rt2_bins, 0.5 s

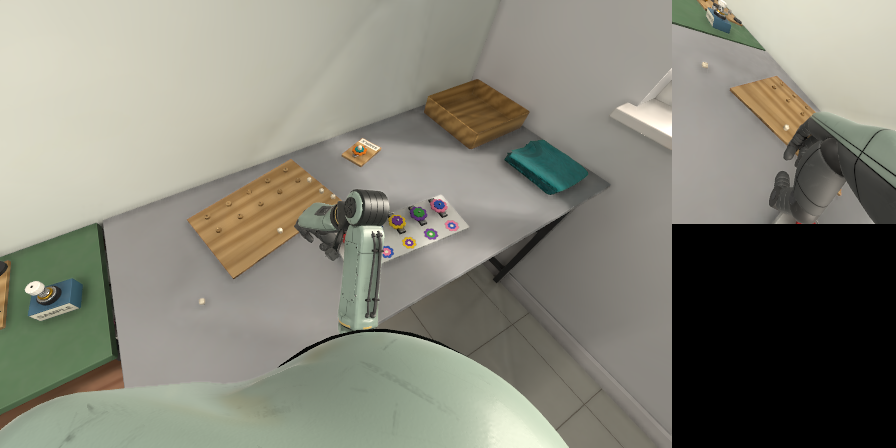R 466 248 59, 1 0 -100, 23 97 0, 10, tips 22 36 129, 23 78 131, 8 52 89, -13 48 80. Base. Head 24 54. Camera 97 30 740, 54 24 -81, 41 -91 0

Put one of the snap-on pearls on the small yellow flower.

0 59 188 122 128 129 159 232 128 128 128 128 128 128 128 128 128 128 128 128 128 128 128 128 128
